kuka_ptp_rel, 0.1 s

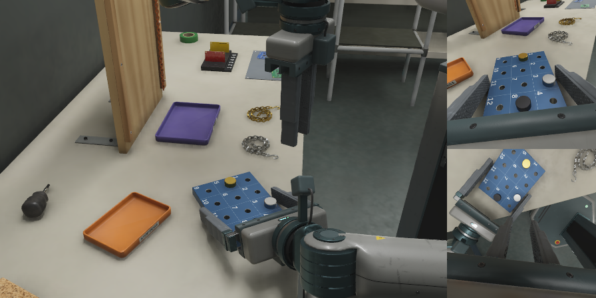R joints 67 25 -76 126 74 -103 165, 443 -54 166, 0 3 -100, -93 -36 -1, 34. L joints 36 22 -62 80 -69 53 -83, 512 -100 19, -18 -92 -35, -98 20 -1, 128. Torso joints 784. Camera 892 385 535, -48 -69 -54, -81 58 -1

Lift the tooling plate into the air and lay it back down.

L: PTP_REL {A1 0.10, A2 0.19, A3 -0.04, A4 0.48, A5 -0.10, A6 -0.11, A7 0.43}
